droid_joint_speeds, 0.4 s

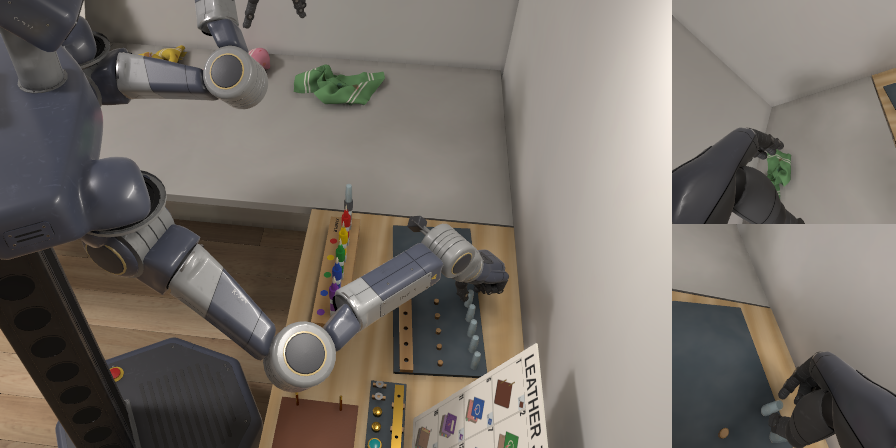R joints 47 66 -75 63 62 -55 -1, 650 -306 52, 0 0 -100, 98 22 0, 9, tips 15 30 125, 15 64 125, 6 43 74, -10 40 67, -21 39 59. L joints -32 100 49 98 -70 -113 -56, 478 262 382, 0 0 -100, -100 0 0, 96, tips 15 12 123, 21 -106 124, 4 -106 125, -13 -107 122, -28 -104 102. Torso joints 509. Base. Camera 97 -908 1041, 28 63 -72, 91 -40 0

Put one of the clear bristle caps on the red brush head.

[0.00, -0.04, -0.01, -0.02, -0.02, 0.03, -0.02, 0.90, 0.000, 0.000, 0.000, 0.000, 0.000, 0.000, 0.000, 0.000, 0.000, 0.000, 0.000, 0.000, 0.000, 0.000, 0.000, 0.00, 0.00, 0.00, 0.00, 0.00, 0.00, 0.00, 0.00, 0.000, 0.000, 0.000, 0.000, 0.000, 0.000, 0.000, 0.000, 0.000, 0.000, 0.000, 0.000, 0.000, 0.000, 0.000, 0.000, 0.000, 0.000, 0.000]
